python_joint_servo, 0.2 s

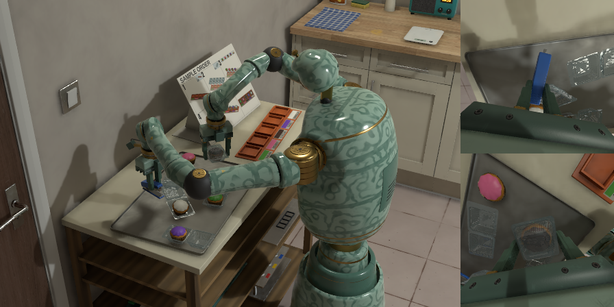R joints 127 -3 -114 81 144 -84 143, 485 65 97, 1 0 -100, -69 -72 -1, 74. L joints 98 47 -76 81 128 -124 60, 585 321 91, 1 -1 -100, -28 -96 1, 21. Torso joints 236. Base. Camera -431 1733 1275, 39 -76 -53, -89 -45 -1
right.servo_j([2.225, -0.060, -1.987, 1.421, 2.514, -1.470, 2.487])
right.gripper.move(0.074)
left.servo_j([1.706, 0.827, -1.324, 1.419, 2.241, -2.158, 1.045])
left.gripper.move(0.021)
torso.move(0.236)
base.move(0.000, 0.000, 0.000)

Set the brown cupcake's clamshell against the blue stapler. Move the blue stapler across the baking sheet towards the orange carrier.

right.servo_j([2.262, 0.096, -2.001, 1.590, 2.479, -1.448, 2.482])
right.gripper.move(0.072)
left.servo_j([1.739, 0.743, -1.354, 1.479, 2.288, -2.203, 1.047])
left.gripper.move(0.014)
